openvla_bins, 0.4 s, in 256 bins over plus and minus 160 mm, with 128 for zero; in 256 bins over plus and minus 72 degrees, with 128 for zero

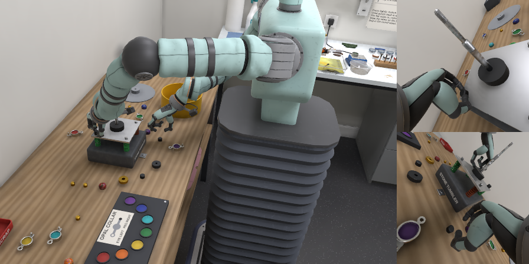R -141 -1 1371, -14 82 55, -97 0 -26, 15, tips 14 20 91, 14 59 92, 5 37 62. L -334 7 1219, -12 79 60, 69 50 -52, 3, tips 14 -29 91, 15 -52 92, 5 -37 53. Base. Camera 822, 7 -82 -57

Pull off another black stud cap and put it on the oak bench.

128 128 128 128 128 128 48 128 128 128 128 128 128 128 128 128 128 123 124 128 128 128 0 128 128 128 128 128 128 128 128 128 128 128 128
